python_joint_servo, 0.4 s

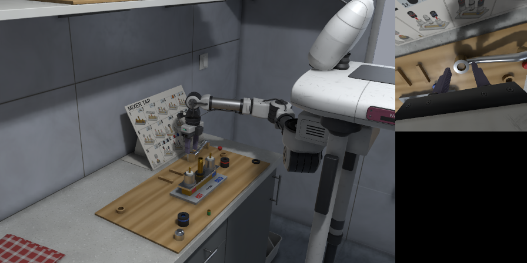R joints 62 93 -88 88 -85 91 27, 777 -165 69, 0 4 -100, -2 -100 -4, 48. Torso joints 597. Base. Camera -73 1123 801, 50 -78 -39, -84 -55 3
arm.servo_j([1.087, 1.619, -1.533, 1.543, -1.488, 1.589, 0.474])
arm.gripper.move(0.048)
torso.move(0.597)
base.move(0.000, 0.000, 0.000)

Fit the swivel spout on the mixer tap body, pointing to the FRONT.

arm.servo_j([1.091, 1.595, -1.546, 1.539, -1.496, 1.571, 0.437])
